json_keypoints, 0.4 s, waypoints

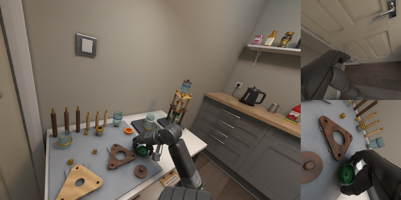R 268 -531 31, 0 -29 -96, 100 -1 0, 70, tips 15 4 125, 24 89 125, 6 89 125, -10 40 66, -21 39 60. L 568 79 382, 0 0 -100, -100 0 0, 96, tips 15 12 123, 21 -106 124, 4 -106 125, -13 -107 122, -28 -104 102. Base. Head -68 17. Camera 162 -88 496, 27 -89 -37, -90 -37 23
{"right": {"points": [268.6, -496.4, 145.9, 223.5, -531.0, 31.0, 313.5, -531.5, 31.1], "thumb": [15.3, 4.0, 124.6], "index": [24.2, 89.0, 125.4], "middle": [6.0, 88.9, 125.2], "ring": [-9.9, 40.4, 66.0], "little": [-21.5, 39.3, 59.6]}, "left": {"points": [568.3, 79.2, 502.4, 510.1, 79.4, 382.5, 626.1, 79.2, 382.4], "thumb": [15.1, 12.0, 123.1], "index": [21.1, -105.7, 124.2], "middle": [4.0, -106.2, 125.3], "ring": [-12.5, -106.9, 121.5], "little": [-28.1, -104.4, 102.2]}, "base": [0.0, 0.0, 0.000], "head": [-1.189, 0.297]}

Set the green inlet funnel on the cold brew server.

{"right": {"points": [268.1, -496.6, 144.9, 227.1, -531.2, 30.1, 308.9, -531.7, 30.1], "thumb": [15.3, 8.0, 124.6], "index": [24.2, 84.0, 125.4], "middle": [6.0, 83.9, 125.2], "ring": [-9.9, 40.5, 65.5], "little": [-20.9, 39.2, 59.0]}, "left": {"points": [568.4, 79.4, 502.5, 510.1, 79.6, 382.6, 626.1, 79.4, 382.4]}, "head": [-1.186, 0.298]}
